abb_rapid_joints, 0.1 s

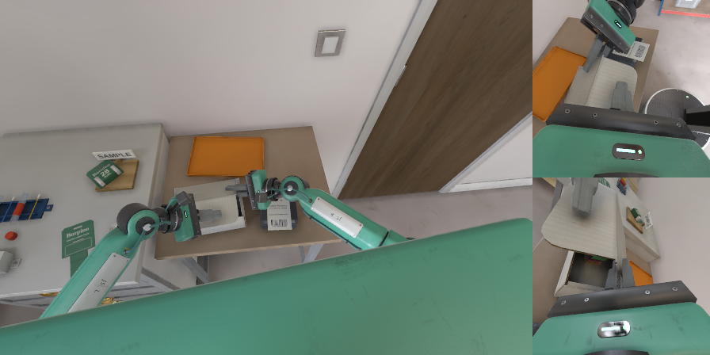R joints 12 23 -42 94 -100 33 -116, 525 17 152, 35 87 -34, 63 5 77, 5. L joints 3 32 -33 116 -122 57 -57, 438 65 181, 22 -74 -64, -97 -10 -22, 0. Torso joints 880. Base. Head -11 57. Camera 121 -13 837, 53 -11 -84, -20 -98 0
T_ROB_R: MoveAbsJ [11.7,22.9,-41.8,94.0,-100.2,32.8,-115.8], vmax, fine, tool0;
T_ROB_R: g_MoveTo 5.3;
T_ROB_L: MoveAbsJ [3.0,31.7,-32.8,115.7,-121.6,57.0,-56.6], vmax, fine, tool0;
T_ROB_L: g_MoveTo 0.0;
Set_torso [880.3];
Set_base [0.0,0.0,0.0];
Set_head [-11.5,57.4];

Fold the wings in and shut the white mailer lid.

T_ROB_R: MoveAbsJ [11.8,22.8,-41.7,93.9,-99.8,33.0,-115.5], vmax, fine, tool0;
T_ROB_R: g_MoveTo 0.0;
T_ROB_L: MoveAbsJ [0.8,30.2,-33.1,111.8,-124.8,48.6,-63.9], vmax, fine, tool0;
T_ROB_L: g_MoveTo 0.1;
Set_base [0.1,0.0,0.0];
Set_head [-11.4,57.3];
